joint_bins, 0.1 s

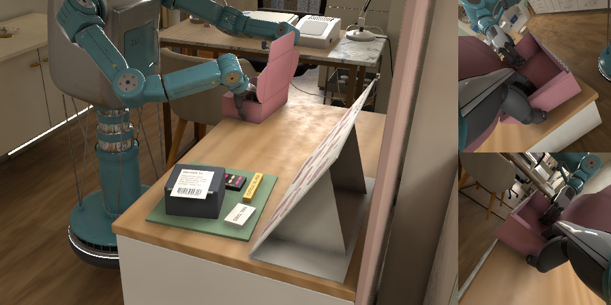R joints 60 22 -42 76 75 -75 -46, 570 -90 840, 2 7 -100, 21 97 7, 9, tips 15 37 121, 21 60 123, 4 62 123. L joints 74 17 -56 54 85 -79 -65, 595 98 839, 1 5 -100, 3 100 5, 44, tips 15 -17 125, 21 -75 125, 4 -77 125. Torso joints 249. Base. Camera 1072 -1476 1486, -33 82 -47, 93 38 1

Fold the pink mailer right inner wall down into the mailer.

127 128 129 128 129 129 127 0 128 129 128 128 128 128 128 127 128 128 128 128 128 128 128 128 78 128 128 128 128 127 128 128 128 128 128 128 128 128
